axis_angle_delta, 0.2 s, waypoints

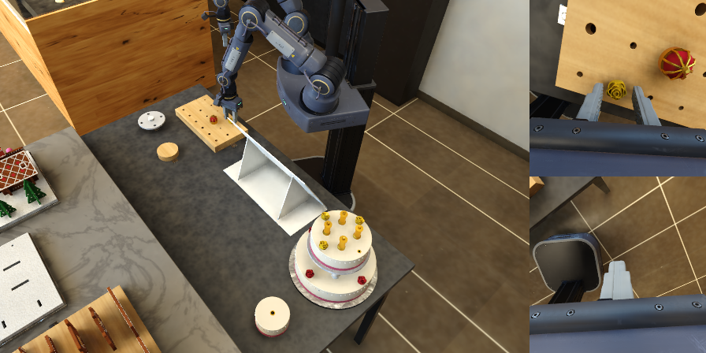R 353 -419 203, 0 0 -100, 0 -100 0, 0. L 401 -29 61, -1 1 -100, 66 -75 -1, 39. Base. Camera 567 1359 1235, -15 -65 -75, -97 22 0

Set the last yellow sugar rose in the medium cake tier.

right position: 0.0 0.0 0.0; gripper: 0.0
left position: 0.0 0.0 -0.7; rotation: -0.77 -0.63 -0.11 0.2
base: 0.0 0.0 0.0
